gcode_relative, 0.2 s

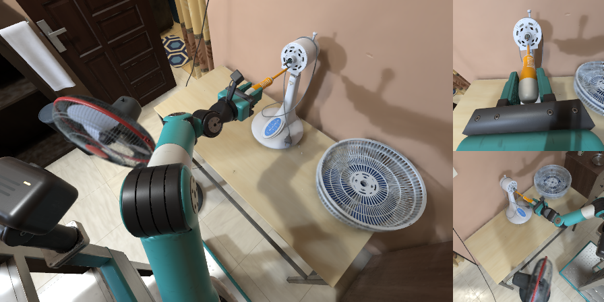R 720 236 1123, 99 6 -14, 7 -99 7, 31. Camera 359 -86 1589, 31 41 -86, 74 -67 -6

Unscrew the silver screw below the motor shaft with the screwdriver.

G91 G1 X-2.6 Y-0.3 Z0.5 A-6.9 B-0.7 C1.3 S21.0
